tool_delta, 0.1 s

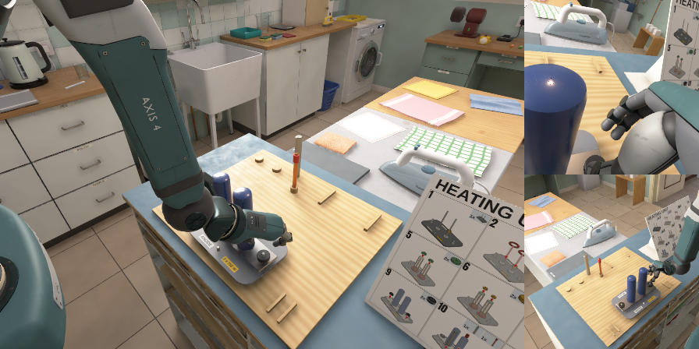R -5 485 417, -1 93 37, 100 0 3, 38, tips 15 20 124, 24 74 125, 6 74 125. Base. Camera 592, -1 60 80, 100 2 0

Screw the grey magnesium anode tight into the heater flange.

R509500479500500500499t499500500i500501500m500500500 B500500500
